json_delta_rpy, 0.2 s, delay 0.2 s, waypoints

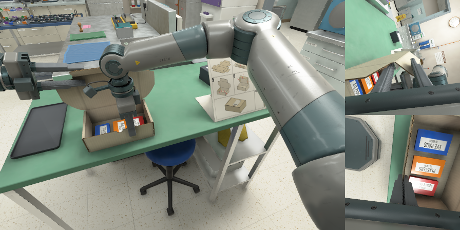R 575 -17 53, 0 0 -100, 100 3 0, 2. L 698 104 229, 19 -96 -21, -14 -24 96, 46. Base. Camera 135 -25 488, 72 -24 -65, -31 -95 0

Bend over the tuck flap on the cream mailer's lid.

{"right": {"position": {"x": -1.1, "y": -0.7, "z": -3.9}, "rotation": {"roll": 0.2, "pitch": 0.0, "yaw": -0.1}, "grip": 0.00}, "left": {"position": {"x": -8.6, "y": 1.4, "z": -16.5}, "rotation": {"roll": 8.4, "pitch": -29.7, "yaw": -8.9}, "grip": 0.25}}
